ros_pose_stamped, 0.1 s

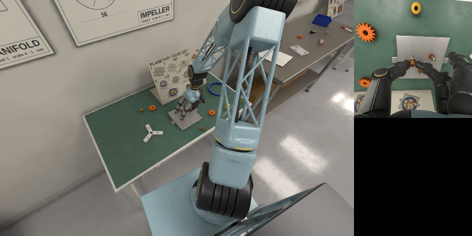R 580 -211 79, -1 6 -100, -15 99 6, 8, tips 0 -17 176, 30 95 176, 0 14 177, -30 95 176. Camera 7 170 868, 55 -27 -79, -44 -90 0
pose: {position: {x: 0.5801, y: -0.2109, z: 0.0791}, orientation: {x: 0.075, y: -0.997, z: -0.030, w: 0.004}}
gripper: {position: 0.0080}
thumb: {thumb_x: 0.0000, thumb_y: -0.0170, thumb_z: 0.1756}
index: {index_x: 0.0303, index_y: 0.0951, index_z: 0.1759}
middle: {middle_x: 0.0000, middle_y: 0.0143, middle_z: 0.1775}
ring: {ring_x: -0.0303, ring_y: 0.0951, ring_z: 0.1759}

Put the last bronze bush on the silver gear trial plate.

pose: {position: {x: 0.5801, y: -0.2109, z: 0.0769}, orientation: {x: 0.075, y: -0.997, z: -0.030, w: 0.004}}
gripper: {position: 0.0000}
thumb: {thumb_x: 0.0000, thumb_y: -0.0101, thumb_z: 0.1733}
index: {index_x: 0.0303, index_y: 0.0949, index_z: 0.1760}
middle: {middle_x: 0.0000, middle_y: 0.0033, middle_z: 0.1734}
ring: {ring_x: -0.0303, ring_y: 0.0949, ring_z: 0.1760}
